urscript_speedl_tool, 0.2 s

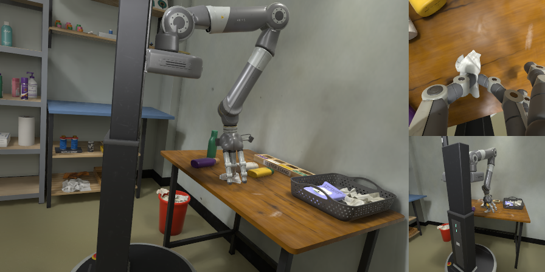R 167 362 1142, 18 98 2, 15 0 -99, 0, tips 0 -13 175, 30 95 176, 0 9 178, -30 95 176. Base. Camera 1162, 3 19 98, 99 -13 0

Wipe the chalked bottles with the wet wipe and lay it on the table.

speedl(in_tool([-0.011, -0.083, -0.131, -0.14, -0.09, -0.15]), a=5)
rq_move(255)
set_thumb([0.000, 0.000, 0.000])
set_index([0.000, 0.000, 0.000])
set_middle([0.000, 0.000, 0.000])
set_ring([0.000, 0.000, 0.000])
set_base([0.000, 0.000, 0.00])
